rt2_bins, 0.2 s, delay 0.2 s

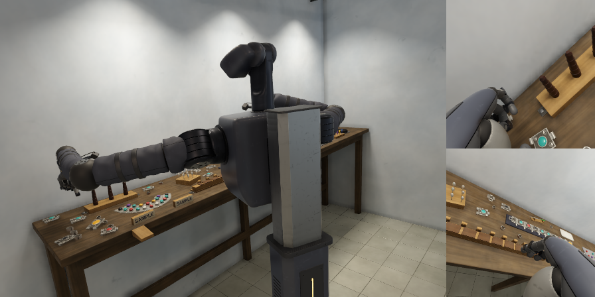R 526 -214 241, 0 0 -100, 100 0 0, 96, tips 15 -12 123, 21 106 124, 4 106 125, -13 107 122, -28 104 102. L 570 629 114, 0 -1 -100, -97 -22 0, 31, tips 16 -16 107, 16 -79 108, 6 -44 74, -10 -40 66, -22 -39 60. Base. Camera -756 454 521, 91 -35 -22, -37 -92 -9

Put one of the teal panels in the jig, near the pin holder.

0 128 128 128 128 128 128 0 128 128 128 128 128 128 128 128 128 128 128 128 128 128 128 128 129 103 128 128 128 175 128 128 128 128 128 128 128 128 128 128 128 128 128 128 128 128 128 128
